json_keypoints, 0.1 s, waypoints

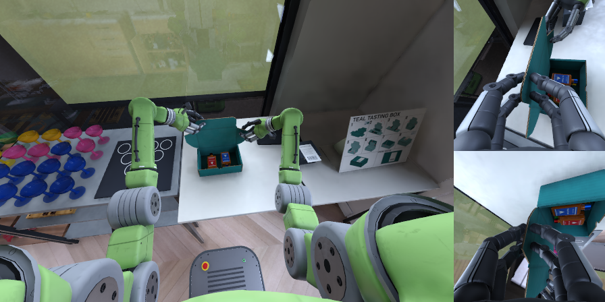R 650 -163 920, 41 61 -68, -90 39 -20, 2, tips 19 -9 147, 18 9 147, -18 8 147, -18 -9 148. L 653 50 1004, 37 -66 -65, -93 -24 -29, 2, tips 18 8 147, 18 -10 148, -18 -9 147, -18 8 147. Base. Head -7 52. Camera 110 -9 1482, 61 -7 -79, -12 -99 0
{"right": {"points": [600.7, -236.1, 1001.6, 659.6, -167.6, 921.9, 639.8, -159.1, 917.6], "thumb": [18.6, -9.3, 146.7], "index": [18.4, 8.7, 146.7], "middle": [-18.4, 8.0, 147.3], "ring": [-18.4, -8.7, 147.5]}, "left": {"points": [608.3, 129.8, 1081.7, 643.1, 47.8, 1000.6, 663.4, 53.1, 1006.8], "thumb": [18.5, 7.5, 146.5], "index": [18.4, -10.4, 147.7], "middle": [-18.4, -9.5, 147.4], "ring": [-18.4, 8.0, 147.0]}, "base": [0.0, 0.0, 0.000], "head": [-0.119, 0.902]}

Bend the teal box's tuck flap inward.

{"right": {"points": [600.4, -235.5, 1000.9, 658.5, -167.1, 920.6, 640.5, -159.2, 916.9], "thumb": [18.6, 10.7, 137.7], "index": [18.4, -11.3, 135.7], "middle": [-18.4, -13.0, 135.3], "ring": [-18.4, 13.3, 134.5]}, "left": {"points": [583.5, 129.5, 1067.6, 634.0, 47.6, 995.3, 650.9, 51.7, 1005.2], "thumb": [18.5, -7.4, 140.5], "index": [18.4, 8.6, 137.7], "middle": [-18.4, 11.5, 137.4], "ring": [-18.4, -8.0, 138.0]}, "base": [-0.6, 0.6, 0.000], "head": [-0.117, 0.901]}
